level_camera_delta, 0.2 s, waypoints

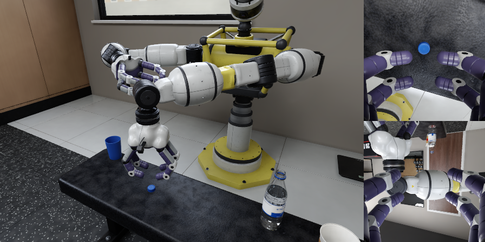R -143 265 929, 63 26 -73, 76 0 65, 100, tips 29 -63 234, 29 63 235, -29 63 235, -29 -63 235. L -124 574 720, 0 100 0, -99 0 17, 46, tips 29 36 211, 29 -36 211, -29 -36 211, -29 36 211. Camera 1070, 0 43 90, 100 1 0

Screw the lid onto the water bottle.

R500500500500500500499t500500500i500500500m500500500r500500500 L501522501500500500501t500500501i500500500m500500500r500500500
